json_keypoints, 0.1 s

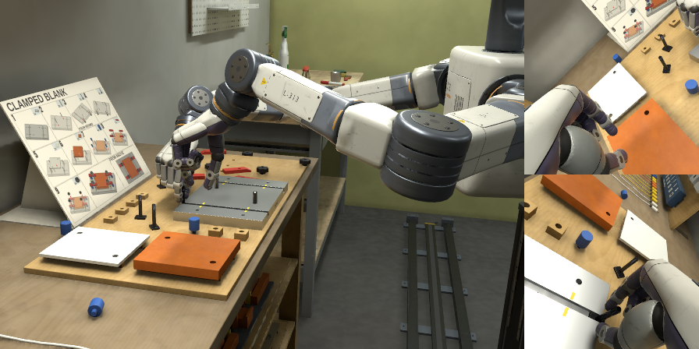R 696 -72 53, 0 6 -100, 28 96 6, 7, tips 15 31 124, 16 62 125, 7 43 71, -10 40 65, -21 39 59. L 623 207 176, 1 0 -100, -94 34 -1, 9, tips 15 -30 125, 15 -64 125, 6 -43 74, -10 -40 66, -21 -39 60. Base. Camera 493 1222 494, 2 -96 -29, -100 -3 3
{"right": {"points": [695.7, -79.1, 172.8, 692.5, -84.4, 52.2, 700.0, -59.0, 53.8], "thumb": [15.1, 31.2, 124.0], "index": [15.6, 62.5, 125.3], "middle": [6.5, 43.0, 70.6], "ring": [-10.2, 40.3, 65.5], "little": [-21.3, 38.8, 59.0]}, "left": {"points": [621.8, 206.8, 296.0, 609.0, 211.8, 176.0, 636.0, 202.1, 176.1], "thumb": [14.7, -30.2, 124.6], "index": [15.0, -64.4, 125.2], "middle": [6.1, -43.3, 74.1], "ring": [-9.9, -40.4, 65.9], "little": [-21.4, -38.7, 59.6]}, "base": [0.0, 0.0, 0.000]}

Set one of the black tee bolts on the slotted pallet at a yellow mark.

{"right": {"points": [695.7, -79.2, 174.8, 692.5, -84.5, 54.2, 700.1, -59.0, 55.8], "thumb": [15.2, 31.0, 124.1], "index": [15.4, 61.8, 125.2], "middle": [6.5, 43.0, 72.7], "ring": [-10.3, 40.2, 65.3], "little": [-20.9, 38.8, 59.6]}, "left": {"points": [621.9, 206.8, 296.0, 608.8, 211.9, 176.0, 636.3, 202.0, 176.1], "thumb": [14.5, -30.2, 124.6], "index": [15.1, -63.6, 125.0], "middle": [6.0, -43.5, 74.3], "ring": [-9.9, -40.0, 65.2], "little": [-21.3, -38.6, 58.9]}}
